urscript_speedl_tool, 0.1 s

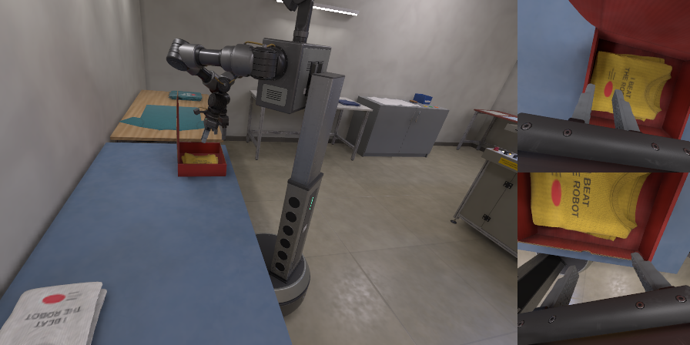R -166 542 1458, 0 100 0, -60 0 80, 80. L -227 512 1287, -29 95 -7, -24 0 97, 28. Base. Camera 714, 6 46 88, 99 -12 0

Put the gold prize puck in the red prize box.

speedl(in_tool([0.000, 0.000, 0.000, 0.00, 0.00, 0.00]), a=5) # right
rq_move(69) # right
speedl(in_tool([0.000, 0.000, 0.000, 0.00, 0.00, 0.00]), a=5) # left
rq_move(190) # left
set_base([0.000, 0.000, 0.07])
